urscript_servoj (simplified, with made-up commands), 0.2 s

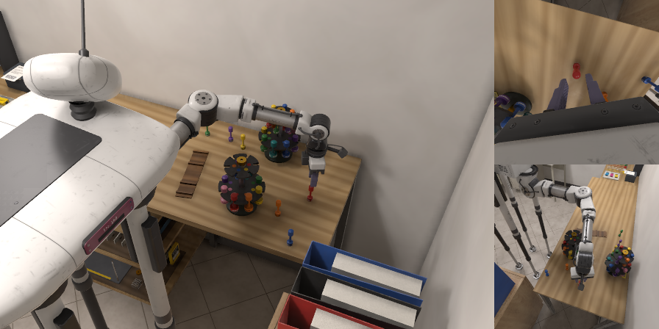R joints -4 98 100 78 -100 -82 -13, 739 -342 104, 0 0 -100, -87 -50 0, 34. Torso joints 687. Base. Camera -402 -706 1256, 65 35 -68, 48 -88 0
servoj([-0.0664, 1.7136, 1.7502, 1.3596, -1.7500, -1.4242, -0.2206])
rq_move(177)
set_torso([0.687])
set_base([0.000, 0.000, 0.0000])

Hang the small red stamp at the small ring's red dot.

servoj([-0.0649, 1.6780, 1.7661, 1.3586, -1.7198, -1.4009, -0.2168])
